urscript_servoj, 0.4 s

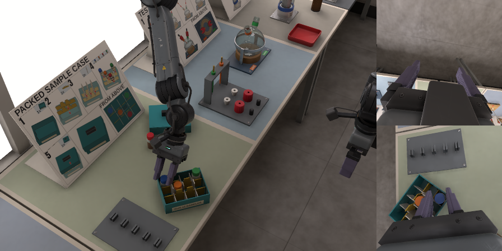R joints -7 63 -35 91 -11 -35 -86, 405 -515 69, 48 -23 -85, -44 -90 0, 34. L joints 20 -8 -34 93 11 -114 84, 463 -9 261, 0 -1 -100, 86 -51 1, 94. Torso joints 613. Base. Camera 1167 -409 1112, -69 -3 -73, -4 100 0
servoj([-0.1213, 1.1045, -0.6056, 1.5858, -0.1963, -0.6093, -1.5017]) # right
rq_move(164) # right
servoj([0.3430, -0.1464, -0.5851, 1.6266, 0.1953, -1.9901, 1.4586]) # left
rq_move(0) # left
set_torso([0.613])
set_base([0.000, 0.000, 0.0000])

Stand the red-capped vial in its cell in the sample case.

servoj([-0.1277, 1.1186, -0.5948, 1.6073, -0.2100, -0.6229, -1.4792]) # right
rq_move(131) # right
set_base([0.000, 0.000, -0.0001])
